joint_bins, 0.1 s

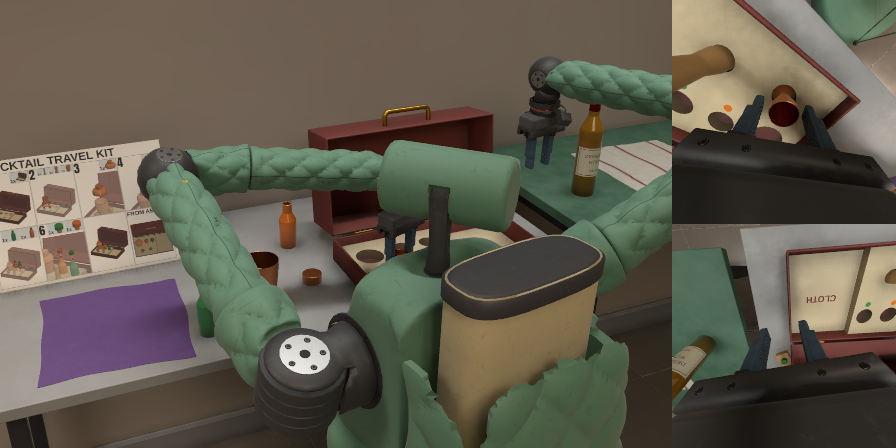R joints 32 123 -23 118 120 -87 12, 453 -636 240, 0 0 -100, 0 100 0, 40. L joints 106 3 -92 112 -76 83 -59, 479 -254 82, 1 1 -100, -22 98 0, 54. Torso joints 448. Base. Camera -773 709 956, 75 -48 -45, -54 -84 0

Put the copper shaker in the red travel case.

128 128 128 128 128 128 128 94 129 133 130 130 131 130 125 218 128 128 128 128
